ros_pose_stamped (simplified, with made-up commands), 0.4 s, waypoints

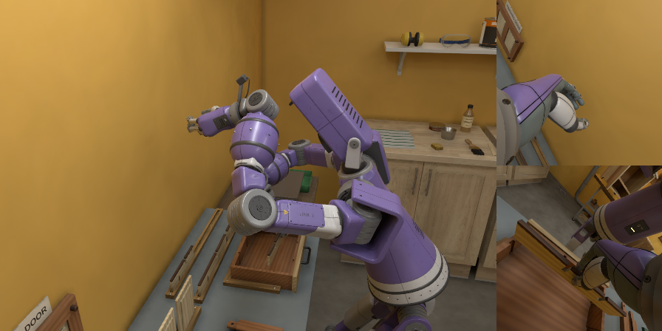R 317 -125 123, 4 17 -99, -100 3 -4, 3, tips 17 39 125, 22 58 123, 5 57 124, -10 40 66. L 533 72 624, 67 -71 -20, -63 -69 35, 28, tips 15 -25 125, 24 -68 125, 7 -68 125, -10 -40 66. Base. Camera 120 1158 1005, 22 -88 -42, -97 -23 -1
right_pose: {position: {x: 0.3167, y: -0.1253, z: 0.1225}, orientation: {x: -0.697, y: 0.712, z: 0.045, w: 0.074}}
right_gripper: {position: 0.0033}
right_thumb: {thumb_x: 0.0167, thumb_y: 0.0393, thumb_z: 0.1247}
right_index: {index_x: 0.0215, index_y: 0.0582, index_z: 0.1235}
right_middle: {middle_x: 0.0047, middle_y: 0.0571, middle_z: 0.1238}
right_ring: {ring_x: -0.0095, ring_y: 0.0399, ring_z: 0.0657}
left_pose: {position: {x: 0.5328, y: 0.0722, z: 0.6236}, orientation: {x: 0.756, y: -0.175, z: 0.524, w: 0.351}}
left_gripper: {position: 0.0282}
left_thumb: {thumb_x: 0.0152, thumb_y: -0.0249, thumb_z: 0.1245}
left_index: {index_x: 0.0236, index_y: -0.0683, index_z: 0.1252}
left_middle: {middle_x: 0.0065, middle_y: -0.0680, middle_z: 0.1253}
left_ring: {ring_x: -0.0102, ring_y: -0.0405, ring_z: 0.0662}
base: {forward: 0.0000, left: 0.0000, turn_left: 0.000}

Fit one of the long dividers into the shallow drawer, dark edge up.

right_pose: {position: {x: 0.3102, y: -0.1247, z: 0.1165}, orientation: {x: -0.726, y: 0.682, z: 0.046, w: 0.072}}
right_gripper: {position: 0.0000}
right_thumb: {thumb_x: 0.0172, thumb_y: 0.0625, thumb_z: 0.1148}
right_index: {index_x: 0.0206, index_y: 0.0501, index_z: 0.1205}
right_middle: {middle_x: 0.0049, middle_y: 0.0471, middle_z: 0.1188}
right_ring: {ring_x: -0.0095, ring_y: 0.0399, ring_z: 0.0658}
left_pose: {position: {x: 0.5327, y: 0.0720, z: 0.6232}, orientation: {x: 0.756, y: -0.175, z: 0.524, w: 0.351}}
left_thumb: {thumb_x: 0.0151, thumb_y: -0.0248, thumb_z: 0.1245}
left_index: {index_x: 0.0238, index_y: -0.0686, index_z: 0.1247}
left_middle: {middle_x: 0.0065, middle_y: -0.0680, middle_z: 0.1254}
left_ring: {ring_x: -0.0102, ring_y: -0.0405, ring_z: 0.0655}
